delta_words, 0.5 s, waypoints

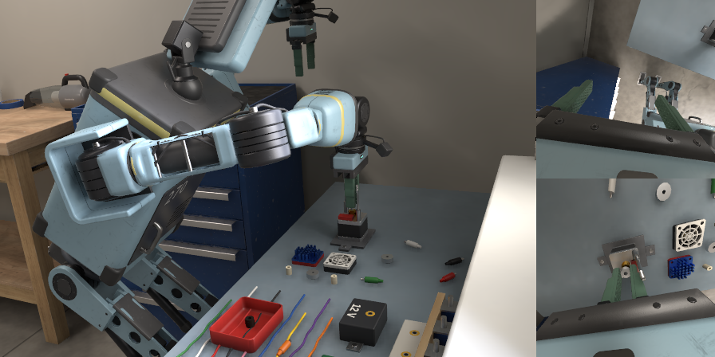R 151 504 1249, -1 100 0, -43 0 -90, 16. L 83 257 1657, 0 100 0, -33 0 -94, 110. Base. Camera 599, -3 33 94, 100 9 0

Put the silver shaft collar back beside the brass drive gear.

R left 1 down 10 close 5 B500500500
